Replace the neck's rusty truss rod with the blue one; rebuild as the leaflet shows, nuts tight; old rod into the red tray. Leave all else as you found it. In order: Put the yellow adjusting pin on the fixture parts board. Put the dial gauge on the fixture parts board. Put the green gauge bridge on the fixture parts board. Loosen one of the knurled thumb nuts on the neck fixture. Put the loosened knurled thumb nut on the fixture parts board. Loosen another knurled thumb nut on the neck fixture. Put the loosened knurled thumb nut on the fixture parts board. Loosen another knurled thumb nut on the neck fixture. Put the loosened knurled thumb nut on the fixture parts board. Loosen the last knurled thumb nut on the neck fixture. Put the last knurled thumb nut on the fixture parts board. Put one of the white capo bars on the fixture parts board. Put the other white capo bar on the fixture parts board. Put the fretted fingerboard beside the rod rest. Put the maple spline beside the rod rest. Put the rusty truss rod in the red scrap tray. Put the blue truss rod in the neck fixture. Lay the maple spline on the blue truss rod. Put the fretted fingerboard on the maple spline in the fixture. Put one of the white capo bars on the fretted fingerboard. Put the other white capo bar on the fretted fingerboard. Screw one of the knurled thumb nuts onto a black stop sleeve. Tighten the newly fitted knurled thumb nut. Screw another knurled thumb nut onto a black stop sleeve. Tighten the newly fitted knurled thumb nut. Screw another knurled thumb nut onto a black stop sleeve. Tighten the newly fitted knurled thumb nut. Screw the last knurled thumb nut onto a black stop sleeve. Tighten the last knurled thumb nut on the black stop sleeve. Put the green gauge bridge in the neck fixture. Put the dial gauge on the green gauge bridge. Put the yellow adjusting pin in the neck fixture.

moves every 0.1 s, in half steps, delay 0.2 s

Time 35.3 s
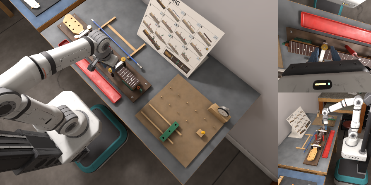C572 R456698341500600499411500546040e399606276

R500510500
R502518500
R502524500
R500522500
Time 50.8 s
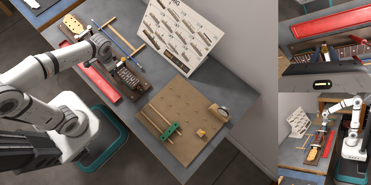C572 R456704341500600499442501582033e400606278

R500500500500626500500
R500500500500626500500
R500500500500626500500
R500500500500628500500
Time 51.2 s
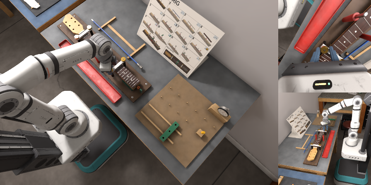C572 R456704341500600499514501599032e400606278

R500500500500628500500
R500500500500626500500
R500500500500626500500
R500500500500626500500
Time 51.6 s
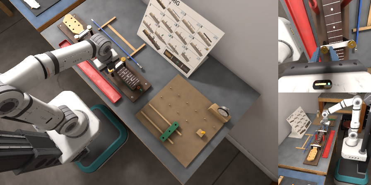C572 R456704341500600499586501551032e400606278

R500500500500626500500
R500500500500626500500
R500500500500626500500
R500500500500626500500
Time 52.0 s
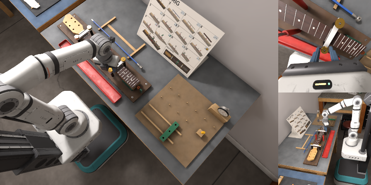C572 R456704341500600499594500465032e400606278

R500500500500626500500
R500498500500628500500
R500498500500628500500
R500500500500626500500
